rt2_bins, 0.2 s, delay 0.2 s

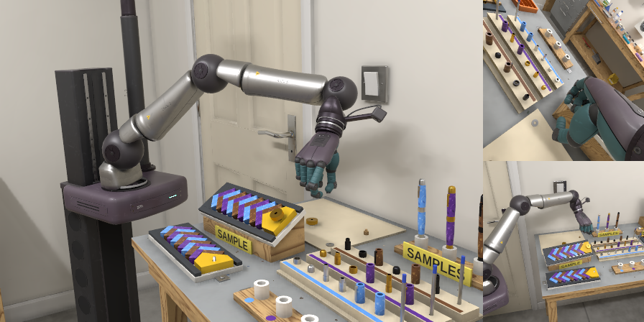R 695 38 976, 0 0 -100, 8 -100 0, 15, tips 17 26 106, 17 67 107, 6 44 74, -10 40 66, -21 39 59. Base. Camera 1246 -856 1295, -64 74 -22, 76 65 -4

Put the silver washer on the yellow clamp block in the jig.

0 128 128 106 128 128 128 211 128 128 128 128 128 128 128 128 128 128 128 128 128 128 128 128 128 128
